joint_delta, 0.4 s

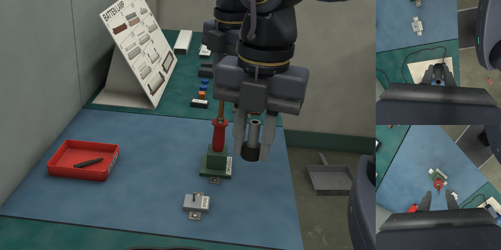R joints -1 18 12 96 -24 72 -24, 445 -198 207, 0 0 -100, -72 69 0, 35. L joints -45 20 -19 99 -12 73 107, 395 82 232, 0 0 -100, -97 24 0, 25. Torso joints 472. Base. Camera 432 561 524, 10 -87 -48, -99 -14 4

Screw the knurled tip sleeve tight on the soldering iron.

R552384482565526520412500 L454620526391542507608475 B500500500
